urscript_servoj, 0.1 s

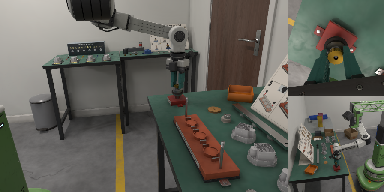R joints -96 84 107 98 -81 -75 133, 640 319 86, 0 0 -100, 67 -74 0, 29. Torso joints 453. Base. Camera 409 -632 411, 7 93 -36, 99 -9 -4
servoj([-1.6737, 1.4648, 1.8603, 1.7122, -1.4195, -1.3043, 2.3263])
rq_move(175)
set_torso([0.453])
set_base([0.000, 0.000, 0.0000])

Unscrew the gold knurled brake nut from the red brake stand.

servoj([-1.6776, 1.4534, 1.8472, 1.7121, -1.4111, -1.3191, 2.1466])
rq_move(255)
set_base([0.000, 0.000, -0.0001])
